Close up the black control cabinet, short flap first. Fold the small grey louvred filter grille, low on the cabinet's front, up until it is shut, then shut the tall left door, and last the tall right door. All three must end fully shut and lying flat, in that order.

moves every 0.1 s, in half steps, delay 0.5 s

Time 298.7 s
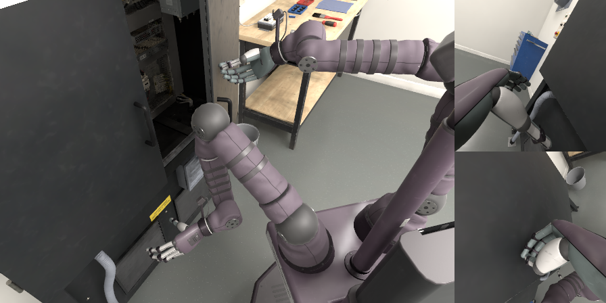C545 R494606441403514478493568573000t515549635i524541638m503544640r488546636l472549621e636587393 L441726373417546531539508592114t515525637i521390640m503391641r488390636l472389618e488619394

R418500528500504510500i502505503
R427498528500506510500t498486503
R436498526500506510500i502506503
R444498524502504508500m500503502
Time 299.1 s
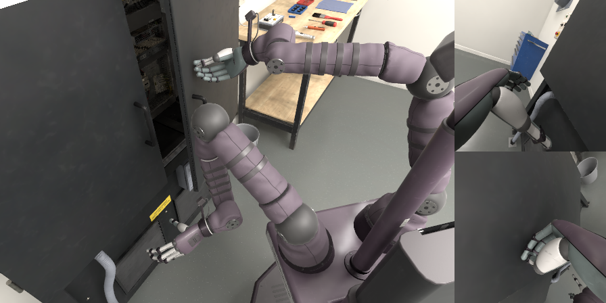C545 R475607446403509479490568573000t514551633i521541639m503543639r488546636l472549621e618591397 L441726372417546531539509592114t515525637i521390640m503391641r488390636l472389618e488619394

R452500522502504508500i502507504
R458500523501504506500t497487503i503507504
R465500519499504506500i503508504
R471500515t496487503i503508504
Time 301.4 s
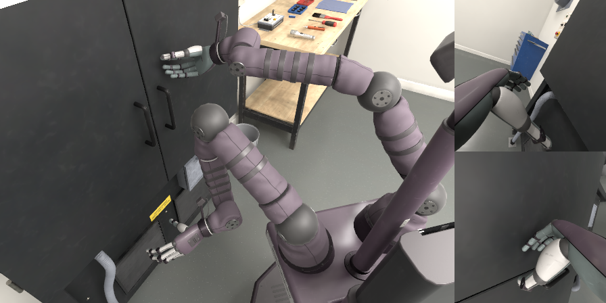C545 R455606453402500482487567573081t508489639i525578649m501593646r485596640l470596624e595602402 L441726372417546531539508592114t515525637i521390640m503391641r488390636l472389618e488619394

R587492452499494494500i500494501
R574494459497494497500t501499500m501500499
R558494467i499499500
R544496477i499499499m501499499
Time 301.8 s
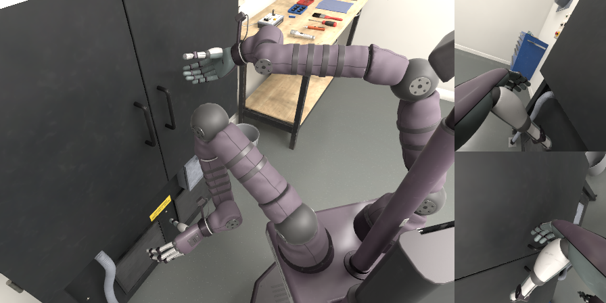C545 R471606445403504477486570570114t513475636i522621639m503610641r488610636l472611618e613593400 L441726372417546531539509592114t515525637i521390640m503391641r488390636l472389618e488619394

R527496485
hold
L502498500
hold
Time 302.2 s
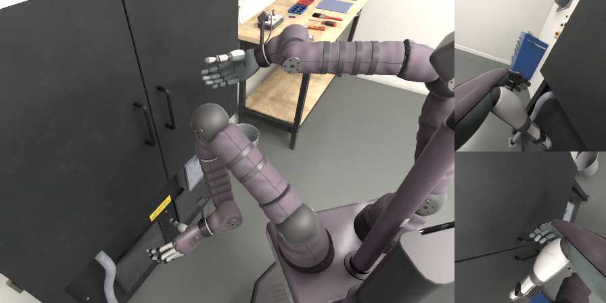C545 R484605437404506474486571569114t514476637i522611641m503610641r488610636l472611618e628588395 L441726372417546531539508592114t515525637i521390640m503391641r488390636l472389618e488619394

hold
hold
hold
R506498499
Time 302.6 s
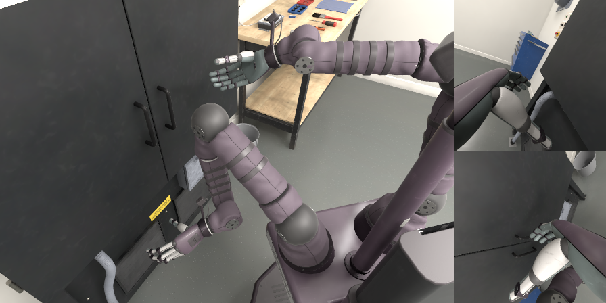C545 R491604434404506472485572568114t515475637i521609640m504609640r488610636l472611618e634587394 L441726372417546531539508592114t515525637i521390640m503391641r488390636l472389618e488619394

R508498498
hold
hold
hold
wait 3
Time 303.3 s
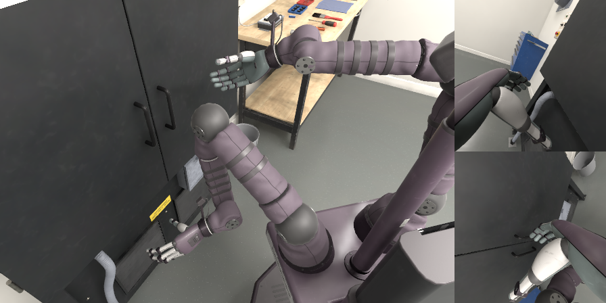C545 R491604434404507472485572568114t515475637i521610640m504609640r488610636l472611618e634587394 L441726372417546531539508592114t515525637i521390640m503391641r488390636l472389618e488619394

hold
hold
hold
hold
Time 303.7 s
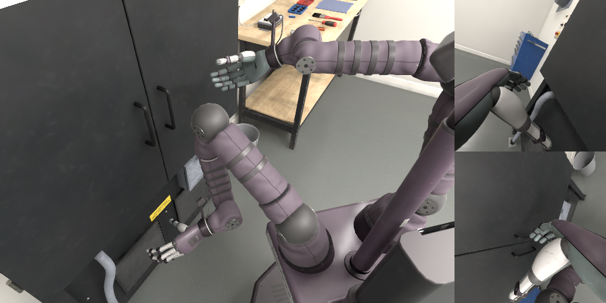C545 R492604434404507472485572568114t515475637i521610640m504609640r488610636l472611618e634587394 L441726372417546531539508592114t515525637i521390640m503391641r488390636l472389618e488619394

hold
hold
hold
hold
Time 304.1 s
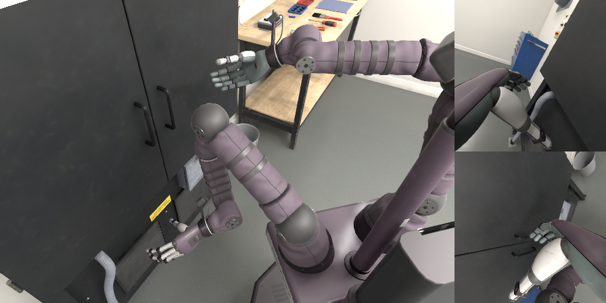C545 R492604434404507472485572568114t515475637i521610640m504609640r488610636l472611618e634587394 L441726372417546531539508592114t515525637i521390640m503391641r488390636l472389618e488619394

done
